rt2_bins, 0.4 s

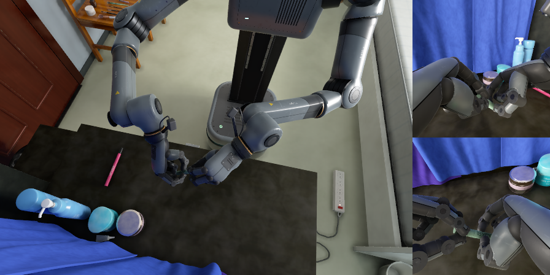R 629 -164 814, -1 71 -71, 91 -29 -30, 0, tips 13 38 106, 25 55 109, 6 45 63, -14 42 56. L 623 -137 856, 8 -69 -72, -94 20 -29, 0, tips 17 -41 123, 24 -53 123, 6 -59 124, -14 -43 56. Camera 801 -58 1462, -42 -10 -90, -22 98 0

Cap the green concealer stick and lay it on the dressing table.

0 128 129 128 128 128 128 255 128 127 130 128 130 130 128 128 128 128 128 128 128 130 130 128 128 128 255 127 131 130 129 125 129 128 127 129 128 128 128
